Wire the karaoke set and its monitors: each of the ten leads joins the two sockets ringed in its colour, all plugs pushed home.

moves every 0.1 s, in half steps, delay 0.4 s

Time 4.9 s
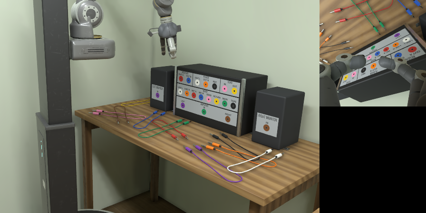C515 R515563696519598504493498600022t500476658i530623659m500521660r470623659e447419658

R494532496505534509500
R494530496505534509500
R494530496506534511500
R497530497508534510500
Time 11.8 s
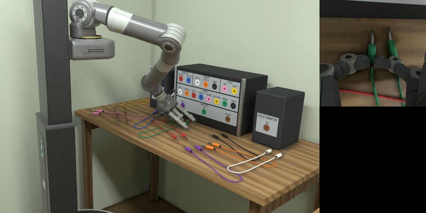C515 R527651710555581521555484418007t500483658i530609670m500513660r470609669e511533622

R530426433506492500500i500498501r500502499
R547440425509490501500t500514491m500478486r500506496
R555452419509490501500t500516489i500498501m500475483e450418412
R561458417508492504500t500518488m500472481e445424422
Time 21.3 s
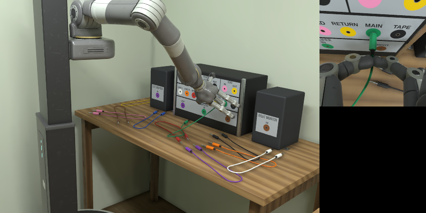C515 R573617670558565550566500425000t500490658i530605672m500508660r470604671e488508575

R517498517
R511498511t500514490i500504498m500475482r500505498
R501500502t500501497i500517490m500494494r500518490
R497500499t500489502i500521487m500510500r500527483
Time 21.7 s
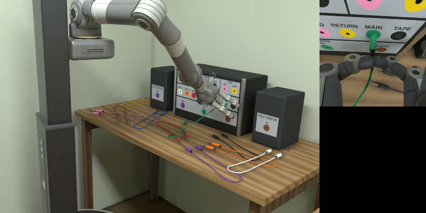C515 R573617670557565550566500425000t500490657i530597675m500508659r470595676e489508576

R497498499t500487501i500517489m500514501r500520487
R490490491t500486501i500512492m500515501r500513490
R477478479t500493500i500508494m500508501r500506495
R456464467t500498500i500506495m500502500
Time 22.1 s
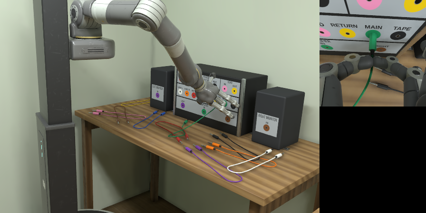C515 R572617670558564550566500425000t500488657i530606670m500509659r470606670e488508575

R436456466498498501500
R426466491494496502500
R424482526493496503500
R429498555493494503500
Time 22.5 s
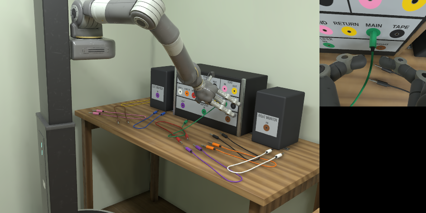C515 R569613667558565550566500425024t500476658i530622659m500523660r470624658e483503570

R430506571493490503500
R428508576492486501500
R428506576491482499500
R429512574488482502500
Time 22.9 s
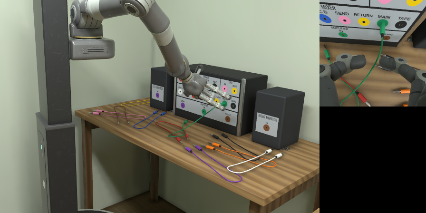C515 R554607665556567549567498426023t500476658i530625657m500522660r470625657e479495569

R434524570483484506500
R453548558481488507500
R475570548481492507500
R497584533486496507500e552548577
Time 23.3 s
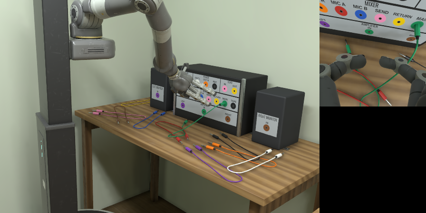C515 R536609684550571550575493435023t500476658i530625657m500522660r470625657e491492581

R513588523491498505500e536564551
R516574513495500504500e523558532
R513550506
R509526501
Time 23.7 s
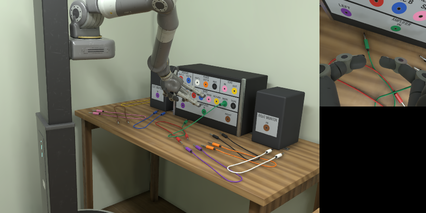C515 R528619695544578545580488442023t500476658i530625657m500522660r470625657e502493596

hold
R500500500
hold
R501500502
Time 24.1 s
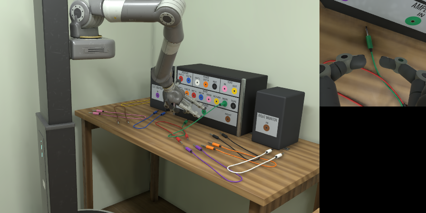C515 R531636698541581541581488443023t500476658i530625657m500522660r470625657e508506604

R509514512
R519534527
R523550534
R523556534
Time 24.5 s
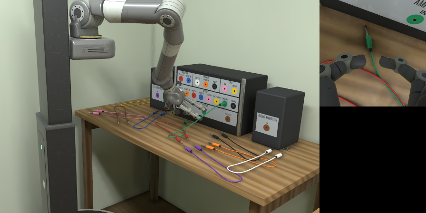C515 R531637698541581541581488443023t500476658i530625657m500522660r470625657e508506604

R515548522
R508536510
R501522504
R500508500
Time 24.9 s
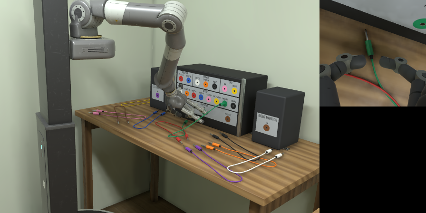C515 R535643703541582541581488443023t500476658i530625657m500522660r470625657e510513610

hold
hold
Rt500504501m500495500
hold
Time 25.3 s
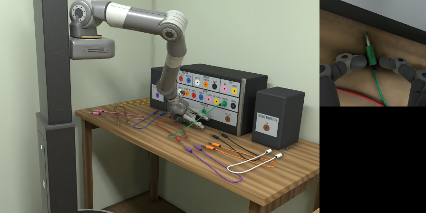C515 R537651707541581541581488443022t500477657i530625657m500522660r470625657e511520614

Rm500495500
Rt500503501m500495500
Rm500495500
Rt500499501m500497499
Rt500507496i500495504m500486491r500496504
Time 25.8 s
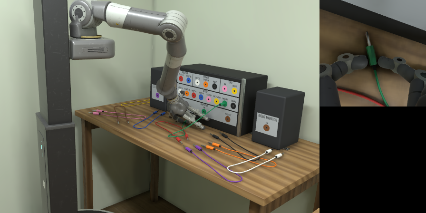C515 R537651707541581541581489443015t500480656i530625657m500518660r470625657e511520614

Rt500514491i500493506m500476483r500493506
Rt500518489i500493506m500474481r500493506
Rt500517489i500492506m500474482r500492506
Rt500520488i500492506m500472481r500492506
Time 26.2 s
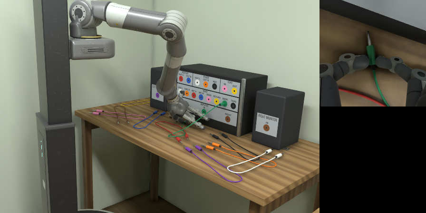C515 R537651707541581541581489443011t500481657i530625657m500515660r470625657e511520614

Ri500492506r500492506
Ri500492505m500471481r500492506
R499498496i500492505
R495482493i500493504r500492506
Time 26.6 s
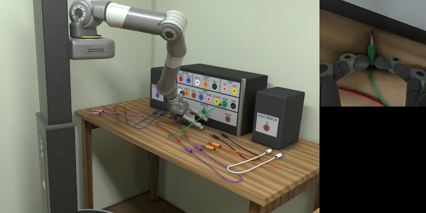C515 R537651707541581541581488443008t500482657i530617664m500513658r470620661e511520614

R488456492i500493504r500492505
R481428484502502499500i500494503m500472480r500492505e492444467
R473414478504504500500t500516489i500494503m500476484r500492505e484436457
R465414470504508500500t500517488m500475483r500492505e478438446
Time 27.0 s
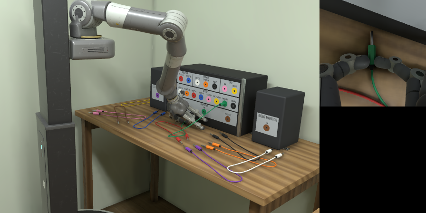C515 R537651706541582541581487443007t500482658i530605671m500513660r470615665e511518614

R466422461505512502500t500519487i500496501m500472481r500493504e472444442
R477438455507514506500t500520486m500471479r500496502
R497450452507516508500i500498501
R524458457504518509500r500499500
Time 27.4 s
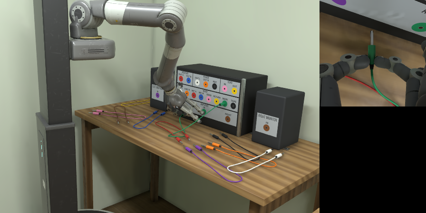C515 R532634702542581541580489441007t500482658i530598675m500513660r470604672e508505605

R546472468502518510500r500499500
R560500488501516508500r500498501
R564526506502512506500r500497501
R563548515501508504500
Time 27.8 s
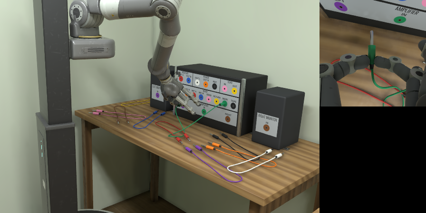C515 R528622693543581540574494433007t500482658i530595676m500513660r470599675e503497596

R553558516
R530556512
R513544506e507548502
R503524501
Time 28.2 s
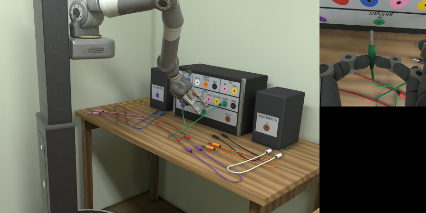C515 R540622690543583536565500424007t500482658i530594677m500513660r470597676e503491599

Rm500472480r500499500
Rt500517489i500497501m500477485r500496501
Rt500513491i500495502m500482489r500493503
Rt500510493m500487493r500495502
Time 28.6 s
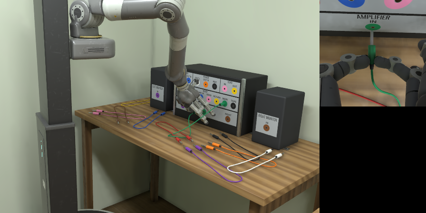C515 R548633693543583536564500423007t500482658i530594677m500513660r470595676e507502604

R502498499i500499500r500500501
R505498502498502501500i500502499r500503499
R508500505497504503500
R509500507i500503499r500503499
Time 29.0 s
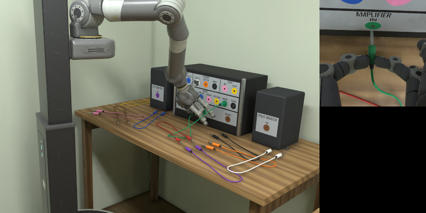C515 R548634693543583536564500423007t500482658i530592678m500513660r470591677e507503603

R507500508
R507500506
R507500506
hold
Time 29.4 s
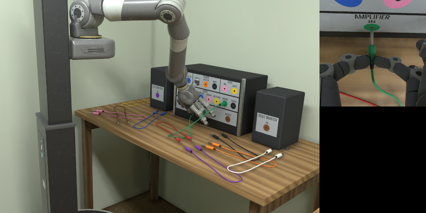C515 R550634693542584534563500422007t500482657i530592678m500513660r470592678e509501607

hold
hold
R504498505
R510498509
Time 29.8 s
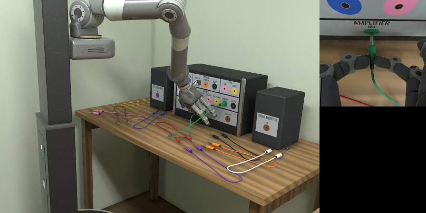C515 R551634695542584534563500422007t500482657i530593677m500513660r470594677e509501608

R511498511
R511498511
R510498509t500511493i500501499m500484491r500500499
Rt500513492m500480488
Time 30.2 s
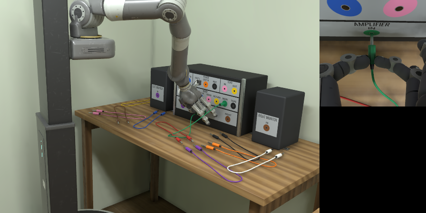C515 R551634695542584534563500422007t500482657i530593677m500513660r470594677e509501609

R503500501t500515490m500477485
Rt500517489m500475483r500501500
Rt500516489
Rt500513492i500495502m500480488r500495502
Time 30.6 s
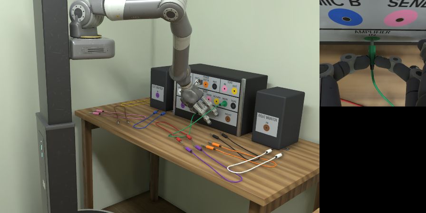C515 R553634697542584534563500422007t500483657i530594677m500513661r470594677e510500611

Rt500510494m500485492
Rt500507496i500498501m500490495r500498501
Rt500502499i500502499m500496498r500503499
Rt500499500i500504498m500501500r500504499
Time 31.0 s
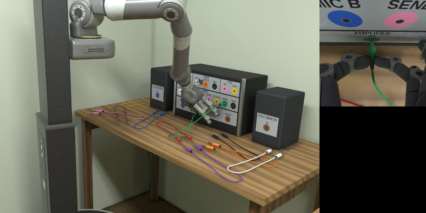C515 R554634697542584534563500422007t500483657i530594676m500513661r470595676e510500611

Rt500498500i500503499m500502500
Rt500498500
hold
R497500499t500500501i500514493m500502499r500514493
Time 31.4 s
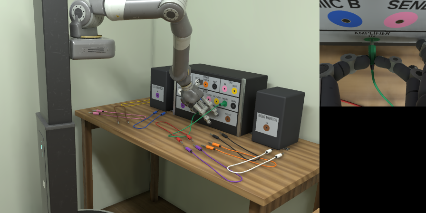C515 R554634697542584534563500422007t500483657i530592677m500513661r470592677e510500611

R491494493i500520489r500517491
R484488487500498500500i500520488r500516490
R480492480500496500500i500516489r500512491
R477502479500494500500i500511491r500512491
R481512484500494500500i500507494r500511491
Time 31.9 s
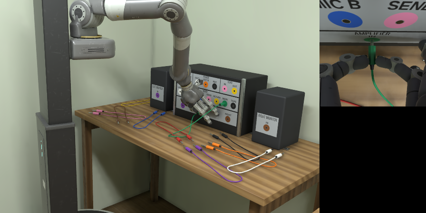C515 R553634697542584534563500422011t500481657i530598675m500515661r470598675e510500611

R486518492i500503497m500499500
R494512496i500505496
hold
R500500500r500503497
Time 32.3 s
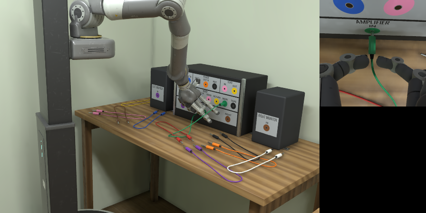C515 R549633693542584535565500424012t500481658i530621660m500517660r470617663e508499607

Ri500501499r500503497
Rt500504500m500496500r500505495
Rt500505500m500495500
Rt500505500m500495500
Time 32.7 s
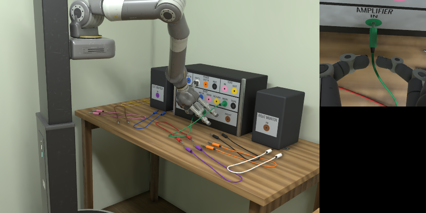C515 R547635692541584536566500425011t500481658i530624658m500516660r470620661e508501605

Rt500504500m500495500
Rt500504500m500495500
Rt500504500m500495500
Rt500504500m500495500
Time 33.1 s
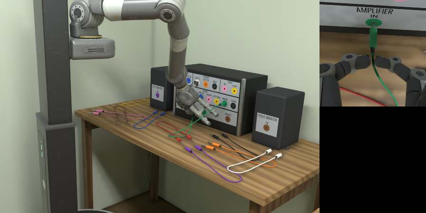C515 R547635692541584536566500425004t500485658i530625657m500512660r470619662e508501605

R507500506t500505499m500499499
R512500510t500508494i500497502m500487491r500504496
R519498516t500515489i500494505m500475482r500501499
R523498521t500520485i500493506m500467474r500497502
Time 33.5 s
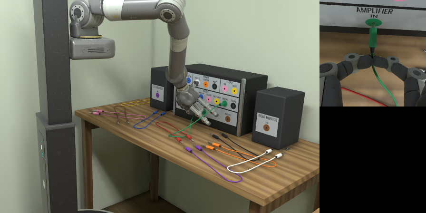C515 R547635692541584536566500425000t500488659i530625657m500509662r470619662e508501605

R528498524i500492506r500495504
R531496525i500492506r500495503
R522496518i500492506r500497502
R518496513i500492505
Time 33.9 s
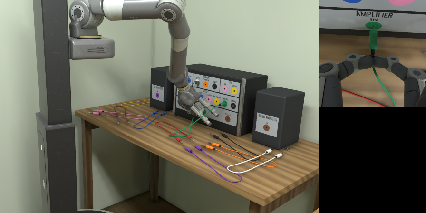C515 R549635693541584536566500425000t500489658i530621660m500509660r470617664e509501607

Ri500492505r500501499
Ri500492505
R515496511i500493504m500468476r500504497
R508498505t500512491i500501499m500477484
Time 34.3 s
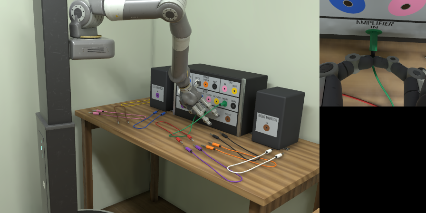C515 R551636695540584536566500425000t500490658i530610669m500509660r470606671e510501610

R500500500t500498497i500514490m500497495r500514490
R500500500t500488500i500516489m500511500r500522483e496510491
R498498501t500487500i500516489m500514500r500519485e496504491
R486488492m500515502e494492489
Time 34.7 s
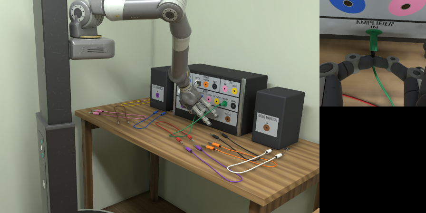C515 R551636695541584536566500425000t500489658i530602673m500509660r470604673e510501609

R473476480t500495501i500507495m500506501r500505496e487480477
R455462470500502500500r500504496e480466463
R443450468500504500500m500499500r500502498
R441448486497506499500
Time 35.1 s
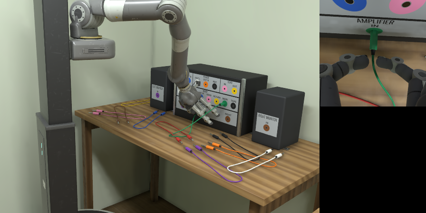C515 R549635694541584536566500425020t500478657i530622660m500521660r470621660e509501607

R445456512496508500500r500501499
R450472544495508498500
R456488570497508497500e529522555
R453504580498502494500e535542564
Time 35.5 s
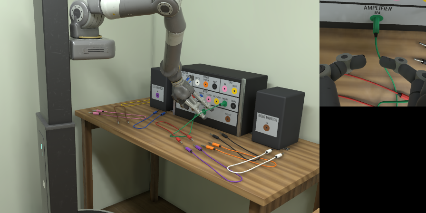C515 R540626688542584534564499423023t500476658i530624658m500522660r470624657e505495600

R447518582497496493500e535558570
R443526577499490492500e528566564
R439530570501486491500e521570556
R434532563501484491500
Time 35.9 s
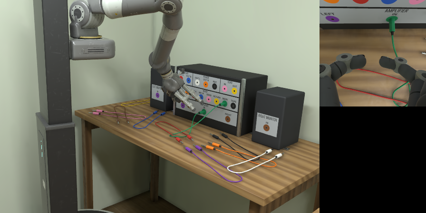C515 R529621699546584530560496420023t500476658i530624658m500522660r470625657e507493606

R431532560501484491500
R426530558502482493500e505570554
R424530554504482492500
R423524550505484490500
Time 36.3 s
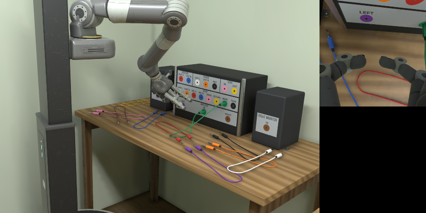C515 R514627717548581534567491426023t500476658i530624658m500522660r470625657e514510624

R425518550506484487500
R436510541507488489500
R453504528507492491500
R475502514
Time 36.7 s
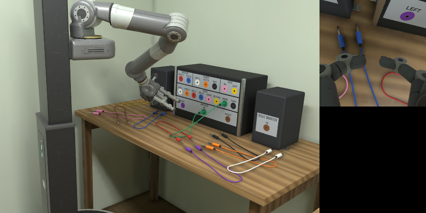C515 R497634730549577542575487436023t500476658i530624658m500522660r470625657e515526637

hold
hold
hold
hold
